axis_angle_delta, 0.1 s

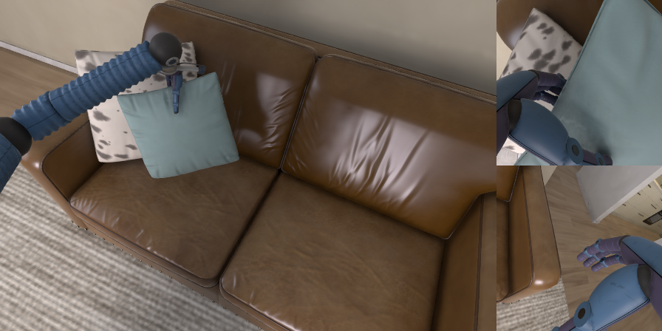R 853 -175 568, 0 0 -100, 100 0 0, 116, tips 15 -27 139, 23 111 142, 6 111 142, -11 111 137. L 507 824 464, -14 -19 -97, -23 -95 22, 89, tips 14 4 143, 23 -101 142, 6 -98 142, -10 -96 137. Camera 423 -38 1213, 23 57 -79, 94 -34 3

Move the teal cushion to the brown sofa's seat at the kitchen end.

right position: 0.0 0.0 0.0; rotation: 0.94 -0.33 0.04 0.1
left position: 0.0 0.0 0.1; rotation: -0.96 0.26 -0.03 0.2; gripper: 7.4; thumb: 0.2 -2.4 0.0; index: -0.1 2.0 0.0; middle: 0.0 0.6 0.0; ring: 0.0 0.0 0.0
